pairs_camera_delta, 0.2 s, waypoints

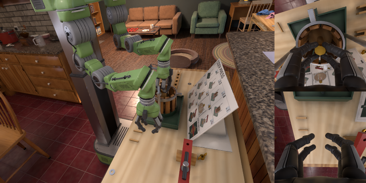R 55 159 673, 10 81 58, 95 10 -31, 28, tips 18 -22 146, 18 22 147, -18 22 146, -18 -21 147. L 150 -12 845, 11 81 57, 57 -52 63, 8, tips 19 12 145, 18 -12 145, -18 -10 145, -18 9 145. Base. Camera 668, -11 -81 -58

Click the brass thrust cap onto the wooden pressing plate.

R: position x=+0 y=+0 z=+0 grip=+1 thumb thumb_x=+0 thumb_y=+0 thumb_z=+0 index index_x=+0 index_y=+0 index_z=+0 middle middle_x=+0 middle_y=+0 middle_z=+0 ring ring_x=+0 ring_y=+0 ring_z=-1 | L: position x=+0 y=-1 z=+0 grip=-8 thumb thumb_x=-1 thumb_y=-1 thumb_z=+0 index index_x=+2 index_y=+3 index_z=-1 middle middle_x=+2 middle_y=-2 middle_z=+1 ring ring_x=+1 ring_y=+2 ring_z=+1 | base forward=+0 left=+0 turn_left=+0.0
